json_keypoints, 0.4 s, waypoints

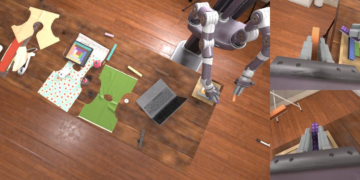R 525 289 917, 21 80 -56, 97 -25 0, 20. L 406 404 937, 82 20 -54, 24 -97 1, 20. Base. Camera 956 -229 2226, -12 -8 -99, -50 87 -1
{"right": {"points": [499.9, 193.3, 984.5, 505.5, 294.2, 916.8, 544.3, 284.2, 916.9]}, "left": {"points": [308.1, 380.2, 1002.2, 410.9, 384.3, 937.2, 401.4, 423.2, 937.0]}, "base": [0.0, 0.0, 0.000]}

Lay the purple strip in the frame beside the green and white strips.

{"right": {"points": [500.6, 193.4, 983.9, 515.9, 291.9, 916.3, 535.3, 286.8, 916.4]}, "left": {"points": [309.0, 380.4, 1001.8, 409.4, 394.2, 936.7, 404.6, 413.7, 936.6]}, "base": [6.4, -92.5, 0.124]}
